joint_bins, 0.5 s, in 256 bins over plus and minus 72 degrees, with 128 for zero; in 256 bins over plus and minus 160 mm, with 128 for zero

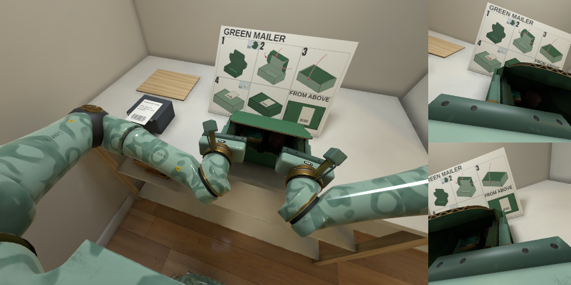R joints 100 22 -127 125 42 -130 -6, 539 -101 110, 98 -3 -18, -4 -100 -7, 2. L joints 76 30 -101 124 22 -123 -35, 537 98 111, 98 4 -17, 5 -100 7, 2. Torso joints 246. Base. Camera 178 25 474, 60 21 -77, 33 -94 0

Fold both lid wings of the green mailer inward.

113 128 128 119 112 115 134 1 122 125 120 119 108 124 138 0 128 128 128 128
